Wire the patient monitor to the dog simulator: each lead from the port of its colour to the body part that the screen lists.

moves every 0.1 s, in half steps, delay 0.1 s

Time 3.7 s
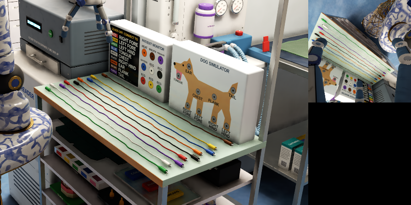C524 R456609632501600500426500567142t500418647i571541647m429541647e380575636

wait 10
B500499500
B500495499
B499489498
B498484496
B498479495
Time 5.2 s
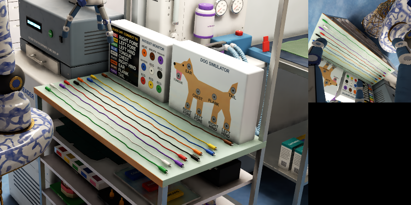C524 R458609631501600500426500567142t500418647i571541647m429541647e382575634

B498474494
B497470494
B497466493
B497462491
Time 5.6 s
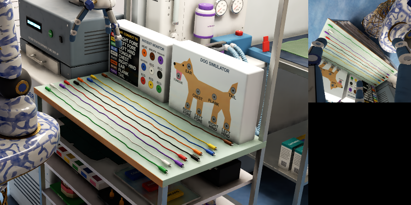C524 R465609621501600500427500569142t500418647i571541647m429541647e389575626

B496458490
B496455490
B496453490
B495451489
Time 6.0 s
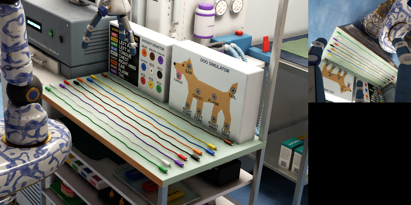C524 R477609604501600500429500571142t500418647i571541647m429541647e401575612

B495449489
B495448489
B495448489
B495448488
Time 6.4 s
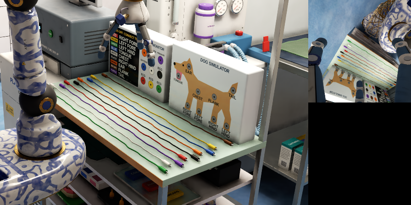C524 R489609586501600500431500573142t500418647i571541647m429541647e415575594

B495448488
B495449489
B496450489
B496452490
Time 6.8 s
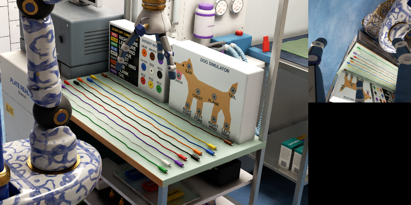C524 R504609562501600500434500575142t500418647i571541647m429541647e429575575

B496456490
B496459491
B496462492
B497465492
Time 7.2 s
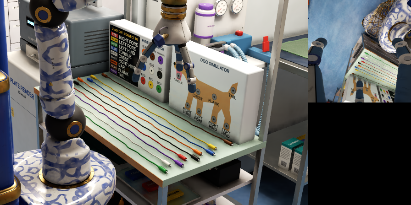C524 R515609543501600500437500577142t500418647i571541647m429541647e441575559

B497469493
B498474494
B498479495
B499484497
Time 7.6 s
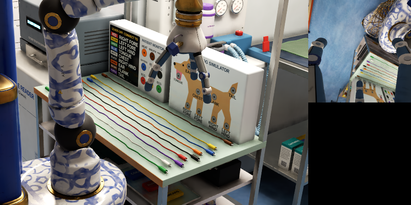C524 R523609530501600500438500579142t500418647i571541647m429541647e448575547

B499489498
B499495499
hold
hold
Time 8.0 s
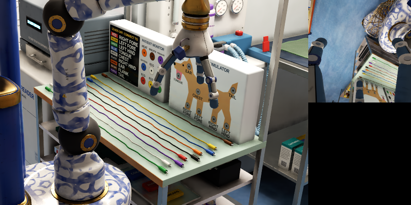C524 R525609525501600500439500579142t500418647i571541647m429541647e451575542

hold
hold
hold
hold
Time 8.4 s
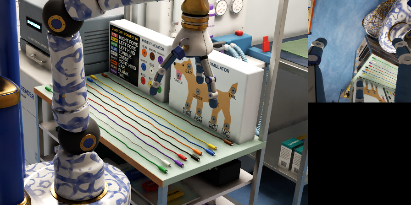C524 R525609525501600500439500579142t500418647i571541647m429541647e451575542

R503504512499500498500t500505500i495497500m505497500
R506508529496500498500t500511500i491495500m509495500
R511512547492500495500t500512500i490494500m510494500
R514518564491498494500t500510499i491495499m509495499
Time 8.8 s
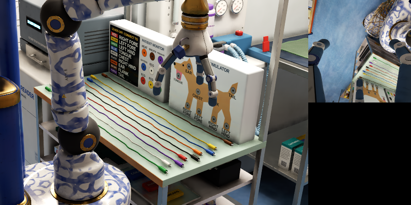C524 R526611529502600498439503579132t500426647i564537647m436537647e450575542

R517524579493498493500t500507500i491495500m509495500
R520528592493500493500t500505500i490495500m510495500
R523530597490500492500t500505500i490494500m510494500
R522530599490498492500t500506500i490494500m510494500
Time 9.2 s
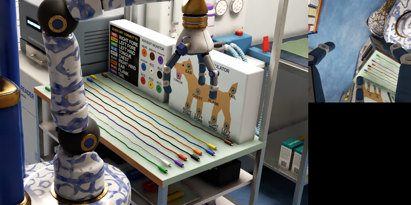C524 R530616547507599491439512578109t500435647i553531647m447531647e448576542

R521528598492498491500t500507500i490494500m510494500
R521528598492498491500t500508500i490494500m510494500
R522530599490500492500t500508500i490494496m510494496
R524530598492500491500t500509500i490494492m510494492
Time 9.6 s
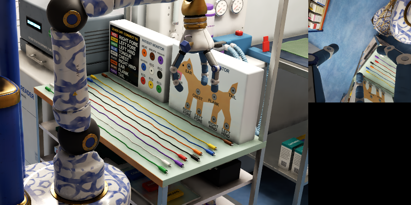C524 R535622569514598483439522576085t500444647i541524647m459524647e453575547

R524530598492498491500t500509500i490494488m510494489
R521528598492498491500t500509499i489494489m511494489
R522530599493498493500t500511494i490494493m510494493
R523530597491498494500t500512490i490494497m509495497
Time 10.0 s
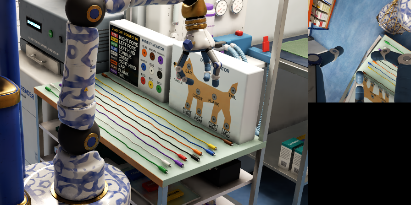C524 R541629591520595476441532574057t500455646i528516634m472516635e462574557

R523530597490498492500t500512487i491495499m506497499
R522530599492498491500t500512491i495497499m505497499
R523530597492500491500t500509496i496497500m505497500
R522528592490498492500t500507499
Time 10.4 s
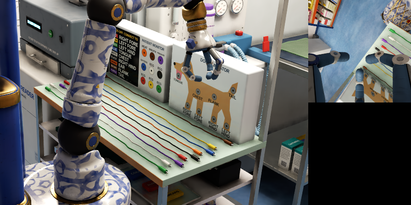C524 R545635610525592469442539571036t500469634i519511633m479512633e473577572

R519526583492498491500t500505500i498499500m503498500
R515520569492498491500t500505500
R511514547493498493500t500503500
R508510532t500505498i494497497m506497497
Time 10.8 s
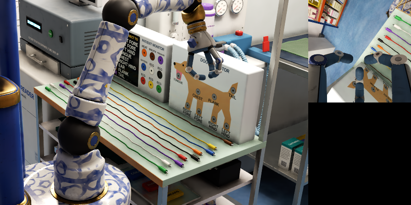C524 R550641630531587462444549567025t500477633i517510633m483510633e481584588

R503506517t500502500i499500500m501500500
Rt500504498i496498498m504498498
Rt500501500i502501501m497501501
Rt500501500i502501501m498501501
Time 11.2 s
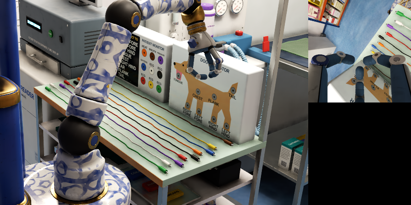C524 R551642633532587462445550567018t500481632i514508631m486508632e483587592

hold
R500506500e498506501
R500516500e498518501
R500528500e500532500
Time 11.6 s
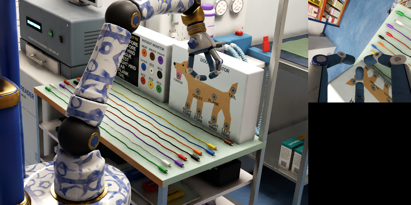C524 R551643633532587462445550567021t500481632i516509632m484509633e483587592

R500540500e500540500
R499550498e500542500
R499552498e500542500
R500546500e500542500
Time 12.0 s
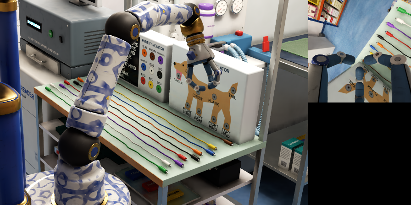C524 R551653633532587462444550567021t500481632i516509632m484509633e483595592

R500540500e501542502
R500540500e500542500
R500540500e500542500
R500540500e501542502
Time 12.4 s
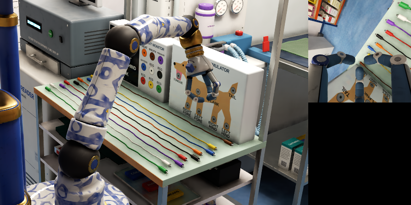C524 R551663633532587462444550567021t500481632i516509632m484509633e483605592

R500540500e501542502
R500540500e500542500
R500542500e500542500
R500540500e500542500
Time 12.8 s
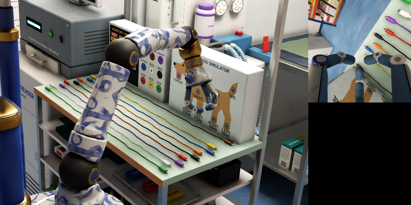C524 R551671633532587462445550567021t500481632i516509632m484509633e483614592

R500540500e500542500
R500536500e500542500
R500526500e500538500
R502512499e500522500
